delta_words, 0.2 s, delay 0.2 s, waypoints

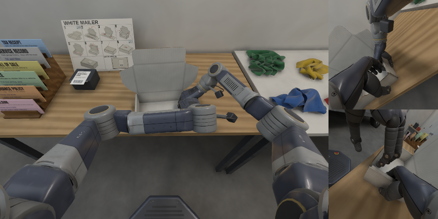R 117 575 442, -2 99 -13, -99 -4 -13, 4, tips 16 40 122, 21 58 125, 4 59 124, -13 58 121, -27 58 109. L 110 500 357, -6 99 14, -3 14 -99, 50, tips 14 -14 125, 21 -79 126, 4 -80 126, -13 -80 121, -28 -82 109. Base. Head 0 52. Camera 1375, 0 79 62, 100 0 0

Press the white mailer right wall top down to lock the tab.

R down 3 tipaway 0 close 4t502518492i499486495m500495498r500498499l500499500 L down 20 tipaway 0 close 1t500500500i500500500m500501500r500500500l500500500 B500500501
